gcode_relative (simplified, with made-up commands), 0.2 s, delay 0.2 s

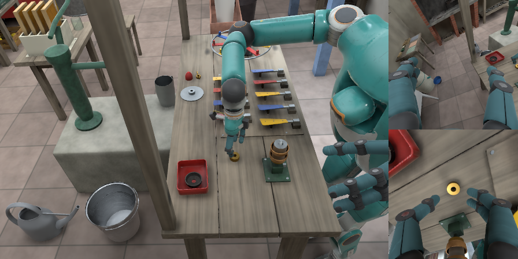R 464 -111 887, -2 1 -100, -65 -76 0, 52, tips 0 -35 145, 12 34 147, -12 34 147. L 461 300 1268, 84 -33 -42, -50 -77 -39, 126, tips 0 75 145, 12 -74 147, -12 -74 147. Camera 715 518 1657, -13 -69 -71, -96 27 -9

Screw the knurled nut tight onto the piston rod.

T1 G91 G1 X1.0 Y-0.1 Z-13.7 A0.0 B0.0 C0.0 S42.5
T1 M100 (thumb) 0.0 5.3 0.0
T1 M100 (index) 0.0 -4.8 -0.1
T1 M100 (middle) 0.0 -5.3 -0.1
